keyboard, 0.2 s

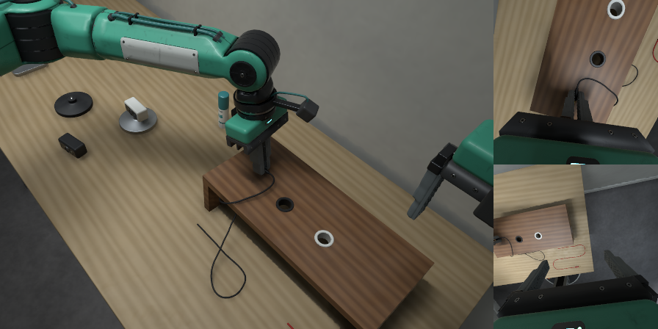R 240 345 207, 0 100 0, 67 0 -74, 110. L 50 548 486, 13 98 -11, -64 0 -77, 7. Camera 1470, 3 75 66, 100 -4 0

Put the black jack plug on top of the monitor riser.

L> f5 s1 x7
